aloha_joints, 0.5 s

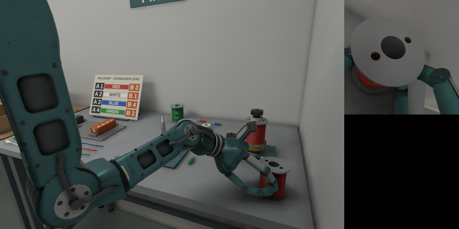R joints 5 -6 103 -34 -41 153, 462 -186 35, 22 -79 -57, -96 -26 0, 38, tips 0 -67 152, 7 4 151, -7 4 151. Torso joints 699. Base. Camera -3 -329 377, 68 66 -31, 68 -73 -6
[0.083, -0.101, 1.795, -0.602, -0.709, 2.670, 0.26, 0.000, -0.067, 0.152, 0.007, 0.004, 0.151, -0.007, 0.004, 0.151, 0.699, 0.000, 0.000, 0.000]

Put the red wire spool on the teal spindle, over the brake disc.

[0.083, -0.086, 1.981, -0.498, -0.882, 2.522, 0.16, 0.000, -0.049, 0.152, 0.001, 0.000, 0.148, -0.002, 0.001, 0.149, 0.699, 0.000, 0.000, 0.000]
